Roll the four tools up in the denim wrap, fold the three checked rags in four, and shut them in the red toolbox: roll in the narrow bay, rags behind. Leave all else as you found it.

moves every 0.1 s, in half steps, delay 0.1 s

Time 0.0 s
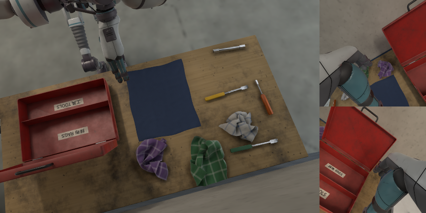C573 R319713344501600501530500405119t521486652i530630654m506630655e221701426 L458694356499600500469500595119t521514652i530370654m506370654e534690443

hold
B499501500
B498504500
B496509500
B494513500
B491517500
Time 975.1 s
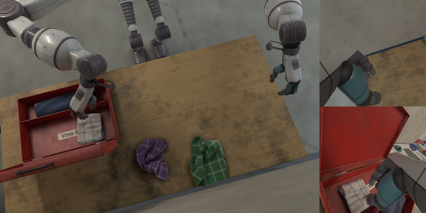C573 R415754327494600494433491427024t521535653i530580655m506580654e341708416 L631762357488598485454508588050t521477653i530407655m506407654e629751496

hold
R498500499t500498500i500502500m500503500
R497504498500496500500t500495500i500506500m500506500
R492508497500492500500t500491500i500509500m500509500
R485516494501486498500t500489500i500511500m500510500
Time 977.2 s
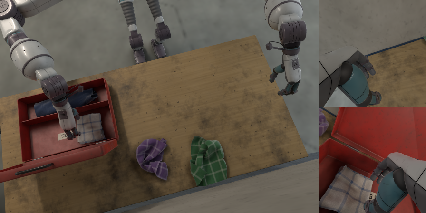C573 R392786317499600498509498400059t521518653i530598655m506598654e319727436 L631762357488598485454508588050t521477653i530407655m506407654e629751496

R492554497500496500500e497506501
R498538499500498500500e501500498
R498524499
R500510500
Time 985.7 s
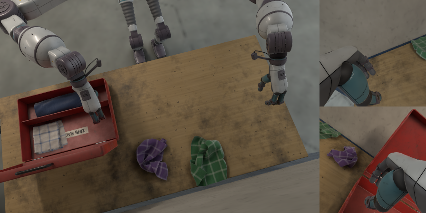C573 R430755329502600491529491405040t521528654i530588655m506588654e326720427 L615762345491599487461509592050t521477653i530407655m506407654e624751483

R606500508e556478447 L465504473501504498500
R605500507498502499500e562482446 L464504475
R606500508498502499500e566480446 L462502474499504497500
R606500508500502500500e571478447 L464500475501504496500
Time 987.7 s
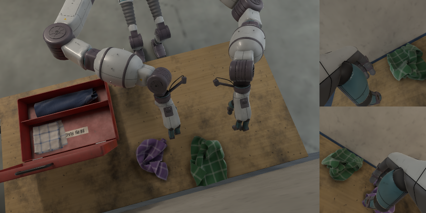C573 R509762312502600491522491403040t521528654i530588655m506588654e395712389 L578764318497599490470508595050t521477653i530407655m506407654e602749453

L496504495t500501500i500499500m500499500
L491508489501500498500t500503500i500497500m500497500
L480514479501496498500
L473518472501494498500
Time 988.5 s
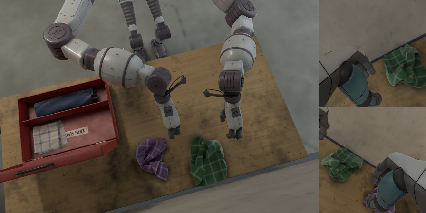C573 R509762312502600491522491403040t521528654i530588655m506588654e394712389 L570770309500600492464508593055t521480653i530404655m506404654e594749445

L459528457501492498500
L462532459501492498500
L469536464499492497500
L473542469499492497500
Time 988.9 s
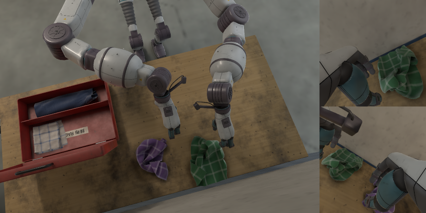C573 R509762312502600491522491403040t521528654i530588655m506588654e394712389 L561778300502600494459507591055t521480653i530404655m506404654e581749436

L482550478499494497500
R500500500 L486556485499496497500
L492556490500496500500e488518496
L493550493
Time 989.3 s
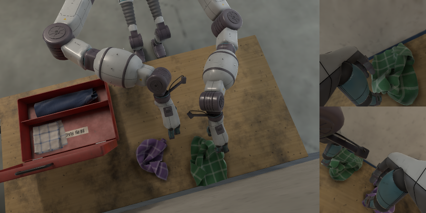C573 R509762312502600491522491403040t521528654i530588655m506588654e394712389 L558787297504600494456507589055t521480653i530404655m506404654e576752434

L497532493500498500500
L497522498
hold
L500504500
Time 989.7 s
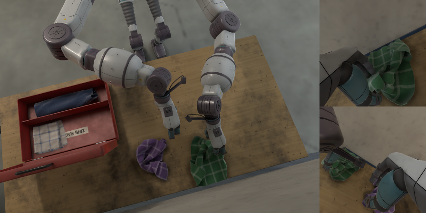C573 R509762312502600491522491403040t521528654i530588655m506588654e394712389 L558794296503600494455507589055t521480653i530404655m506404654e574755433

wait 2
Lt500497500i500502500m500502500
Lt500494500i500505500m500505500
hold
Lt500495500i500505500m500505500
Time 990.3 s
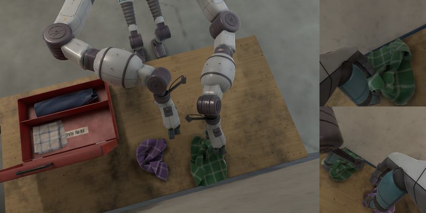C573 R509762312502600491522491403040t521528654i530588655m506588654e394712389 L558794295503600494455507589048t521476653i530407655m506407654e574755433

Lt500496500i500505500m500505500
Lt500496500i500505500m500505500
Lt500496500i500505500m500505500
Lt500496500i500505500m500505500
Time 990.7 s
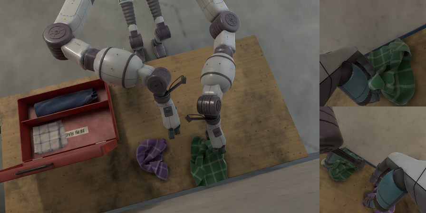C573 R509762312502600491522491403040t521528654i530588655m506588654e394712389 L558794295503600494455507589036t521471653i530414655m506414654e574755433

Lt500496500i500505500m500505500
Lt500496500i500505500m500505500
Lt500495500i500505500m500505500
Lt500495500i500505500m500505500
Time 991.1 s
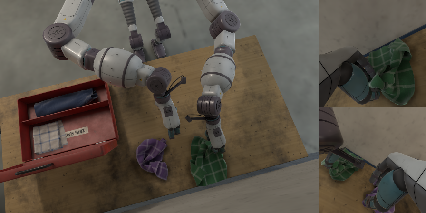C573 R509762312502600491522491403040t521528654i530588655m506588654e394712389 L558794295503600494455507589027t521467653i530419655m506419654e574755433

Lt500495500i500505500m500505500
Lt500495500i500505500m500505500
Lt500495500i500505500m500505500
Lt500495500i500505500m500505500
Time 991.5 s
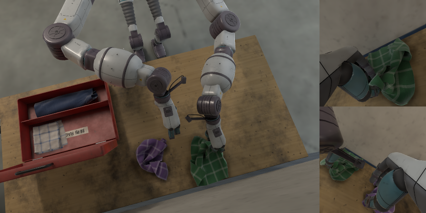C573 R509762312502600491522491403040t521528654i530588655m506588654e394712389 L558794295503600494455507589015t522461653i530425655m506425655e574755433

Lt500495500i500506500m500505500
Lt500495500i500506500m500505500
Lt500495500i500506500m500505500
Lt500494500i500507500m500506500
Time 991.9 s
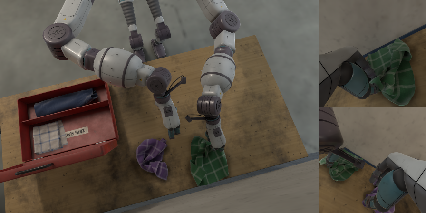C573 R509762312502600491522491403040t521528654i530588655m506588654e394712389 L558794295503600494455507589004t522455654i530431655m506431655e574755433

Lt500494500i500507499m500506500
Lt500493499i500507498m500506499
Lt500495499m500502499
Lt501483495i499512496m500505497
Lt503472489i498520492m501509495
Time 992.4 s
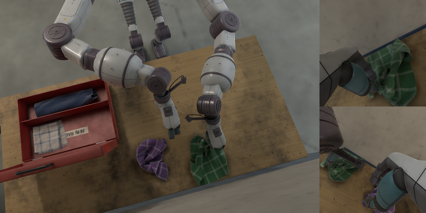C573 R509762312502600491522491403040t521528654i530588655m506588654e394712389 L558794295503600494455507589000t522454655i530435656m506436655e574755433

Lt504464484i498526489m501512494
Lt505464484
hold
Lt505463484
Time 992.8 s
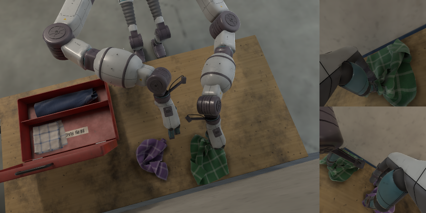C573 R509762312502600491522491403040t521528654i530588655m506588654e394712389 L558794295503600494455507589000t521453654i529436655m505438654e574755433

hold
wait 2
R496500502501500498500t500505500i500496500m500497500 L502492501
R492500504501500496500t500506500i500494500m500495500 L503482502498500499500
R486500510502498489500t500506500i500494500m500495500 L504462505
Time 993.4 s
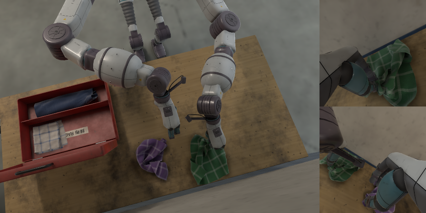C573 R509762313503600491522491403036t522530654i530586655m506587654e394712389 L558793296503600494455507589000t521453654i530436655m505438654e574755433

R481498514505496486500t500501500i500499500m500499500 L506444509498502499500
R474498516505496482500t500506499i500496499m500499500 L508428510
R473496518505496479500t500501500i500499500m500498500 L509422511497504501500e521462505
R474498521505496479500 L509420516
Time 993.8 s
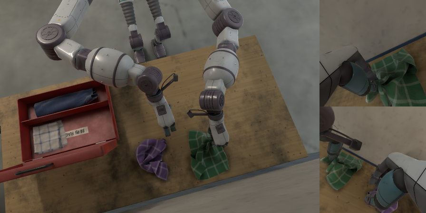C573 R505762316513599494523491403026t522536653i530581654m506584654e386715390 L559781297504600493456508589000t521453654i530436655m505438654e577751434

R478498518506494477500 L510418521498504499500
R485502519508494478500 L507422529500506500500
R489502516506496480500 L506422533498506499500
R494502520505496479500e461514514 L507424536498506499500
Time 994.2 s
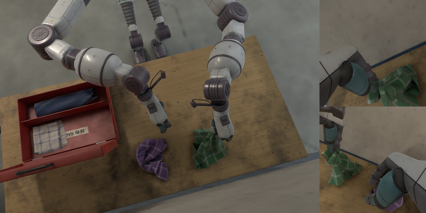C573 R502761320528596499525491404026t522535654i530581655m506581654e374720394 L561765302504599491459510591000t521453654i530436655m505438654e582744436

R494502520505496479500e464516514 L507426536498506499500
R494500520505496479500 L505424538500506500500
R495502518505496479500 L504424537500506500500
R493504517505496479500 L504426537500506500500e525466517
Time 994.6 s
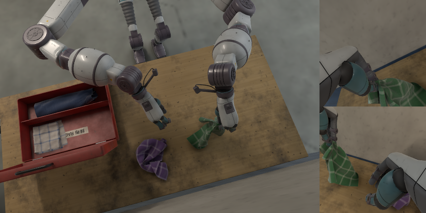C573 R501761324541591503527491404026t522535654i530581655m506581654e366723396 L562749310505599489463512592000t521453654i530436655m505438654e588739440

R495504518506494480500 L507426536498506499500
R495504518506494480500 L505424538498506499500
R496500519505496479500 L505424538497506501500
R497502518505496479500 L503424538499506502500
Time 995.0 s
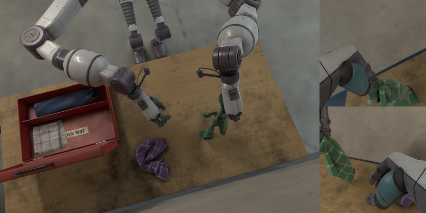C573 R500762328554584508529490405026t522535654i530581655m506581654e360729399 L563734317505599487467514593000t521453654i530436655m505438654e593733444

R501502516505496479500 L501426537500508500500e516466516
R505502513506498480500 L498426538498508499500e516462516
R510502514506498480500 L495426538498508499500
R513500514506498480500e487514508 L493426539497508501500
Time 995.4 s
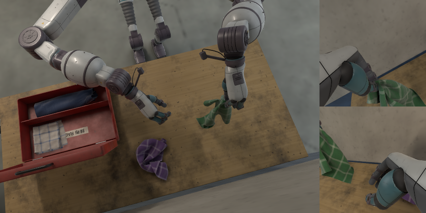C573 R502761332566574512529490405026t522535654i530581655m506581654e355734402 L563717326505599485473516595000t521453654i530436655m505438654e597725448

R512500511508498478500 L493426539497508501500
R512498511508498478500 L493426539498506499500
R514502512506498480500 L492426540498508499500
R514500512506498480500 L490426539498508499500
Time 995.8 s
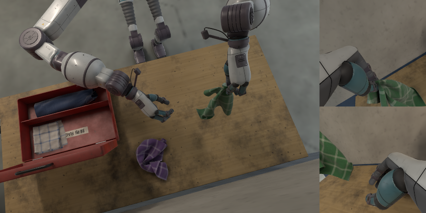C573 R504761334575564516529490405026t522535654i530581655m506581654e353737403 L561703333504598483477518596000t521453654i530436655m505438654e599720449

R515500513508498478500 L493426539497508501500
R515498513508498478500 L493426539497508501500e505462513
R515502513506498480500 L493428539497508501500
R514500512505498482500 L494432537498506499500
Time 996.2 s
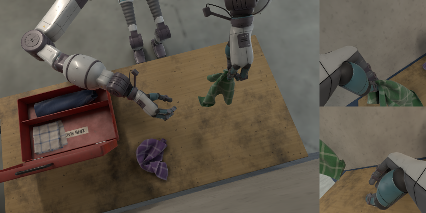C573 R508760337584551521529491405026t522535654i530581655m506581654e353743404 L559686342503598480484520597000t521453654i530436655m505438654e600712452

R510500510506498485500 L496442531498506499500
R508500506504498488500 L495460521
R507502505503498492500 L496476512500502500500
L499490504
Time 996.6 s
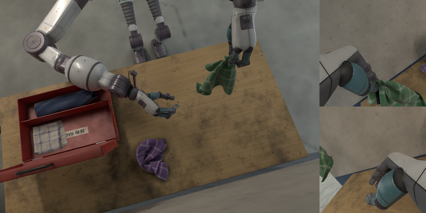C573 R510760339587543523530491405026t522535654i530581655m506581654e353745404 L558677346503598479487521597000t521453654i530436655m505438654e600708453

hold
hold
hold
hold
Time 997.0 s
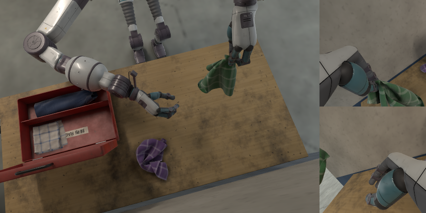C573 R510760339587542524530492405026t522535654i530581655m506581654e353746404 L558677347503598479487521597000t521453654i530436655m505438654e599707453

hold
hold
hold
hold
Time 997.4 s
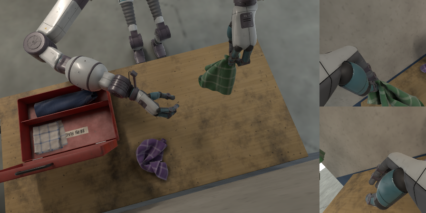C573 R510760339587542524530492405026t522535654i530581655m506581654e353746404 L558677347503598479487521597000t521453654i530436655m505438654e599707453

hold
hold
hold
hold
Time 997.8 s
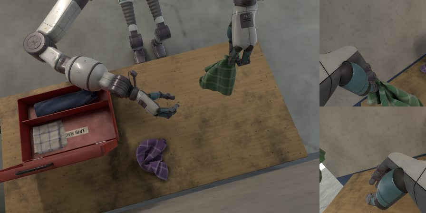C573 R510760339587542524530492405026t522535654i530581655m506581654e353746404 L558677347503598479487521597000t521453654i530436655m505438654e599707453

hold
hold
hold
hold
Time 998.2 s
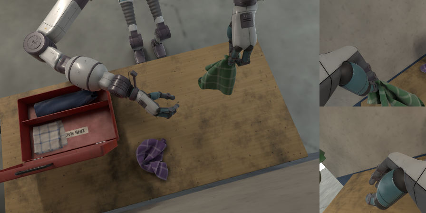C573 R510760339587542524530492405026t522535654i530581655m506581654e353746404 L558677347503598479487521597000t521453654i530436655m505438654e599707453

hold
hold
hold
hold
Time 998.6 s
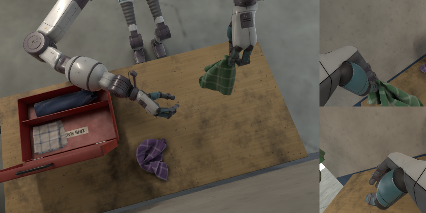C573 R510760339587542524530492405026t522535654i530581655m506581654e353746404 L558677347503598479487521597000t521453654i530436655m505438654e599707453

hold
hold
hold
hold
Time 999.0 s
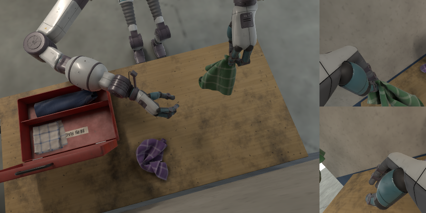C573 R510760339587542524530492405026t522535654i530581655m506581654e353746404 L558677347503598479487521597000t521453654i530436655m505438654e599707453

hold
hold
hold
hold
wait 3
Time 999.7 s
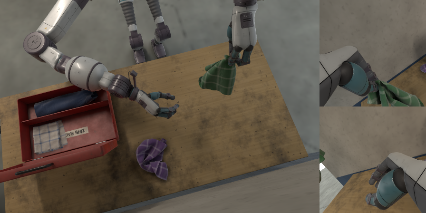C573 R510760339587542524530492405026t522535654i530581655m506581654e353746404 L558677347503598479487521597000t521453654i530436655m505438654e599707453

hold
hold
hold
hold
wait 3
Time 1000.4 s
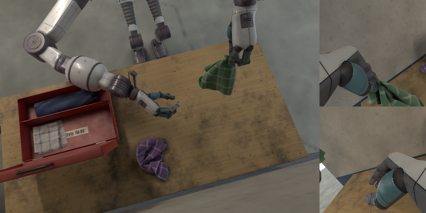C573 R510760339587542524530492405026t522535654i530581655m506581654e353746404 L558677347503598479487521597000t521453654i530436655m505438654e599707453

hold
L517498444
L528498410e458480469
Re501492498 L503504482e494494498
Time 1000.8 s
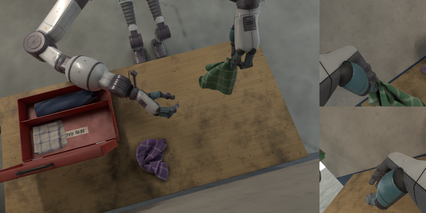C573 R510759339587542524530491405026t522535654i530581655m506581654e353746404 L561676341503598479487521597000t521453654i530436655m505438654e598706452

L467502601e549514541
L455494663e570526561
L488492567e524510521
L525498422e468488473
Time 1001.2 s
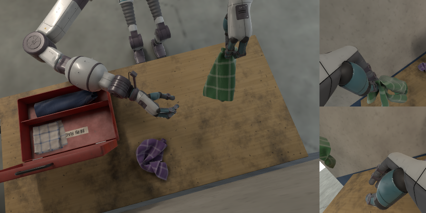C573 R510759339587542524530492405026t522535654i530581655m506581654e352745404 L555676357504597478487523597000t521453654i530436655m505438654e602708456

L544510331
L516512416
L478502567
L457488672e572524562
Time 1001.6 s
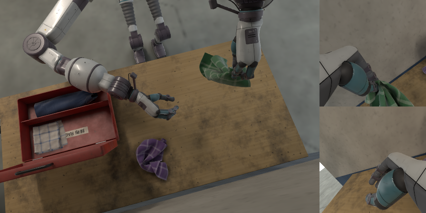C573 R510761337587542524530492405026t522535654i530581655m506581654e352745404 L559678337503598481487519597000t521453654i530436655m505438654e594705449

L481488598
L518498446
L542512330
L524516388e459482467
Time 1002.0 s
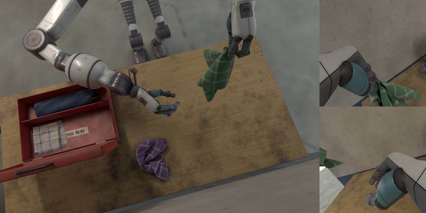C573 R510759339587543523530492405026t522535654i530581655m506581654e353745404 L560676342503598479487521597000t521453654i530436655m505438654e597706451

L484504540
R502488511498500499500 L460486664
L471486633
L504498498
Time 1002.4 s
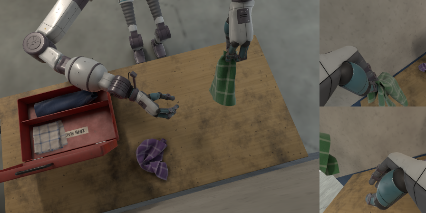C573 R510759339588542524530491405026t522535654i530581655m506581654e352745404 L556676356504598478487522597000t521453654i530436655m505438654e601707454

L520512412e473488476
L513514424
hold
L502490511
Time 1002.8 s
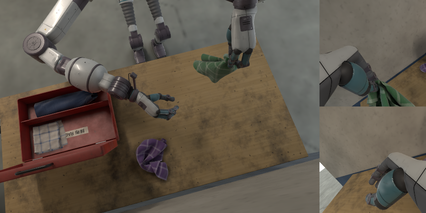C573 R510761337588542524530492405026t522535654i530581655m506581654e353745404 L558678345503598480487520597000t521453654i530436655m505438654e599707453

hold
hold
hold
hold
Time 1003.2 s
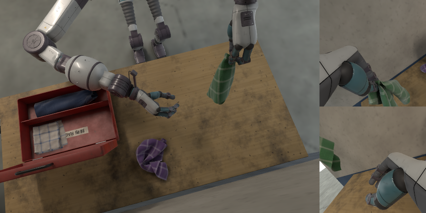C573 R510759339588542523530491405026t522535654i530581655m506581654e353745404 L558677347503598479487521597000t521453654i530436655m505438654e600706454

hold
hold
hold
hold
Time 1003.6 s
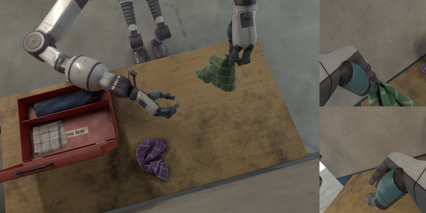C573 R510759339588542523530491405026t522535654i530581655m506581654e353745404 L558676347503598479487521597000t521453654i530436655m505438654e599706453

hold
L499502497
hold
hold
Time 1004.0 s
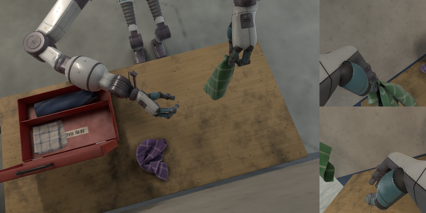C573 R510760339588542524530492405026t522535654i530581655m506581654e353745404 L558677346503598479487521597000t521453654i530436655m505438654e599707453

hold
hold
hold
hold
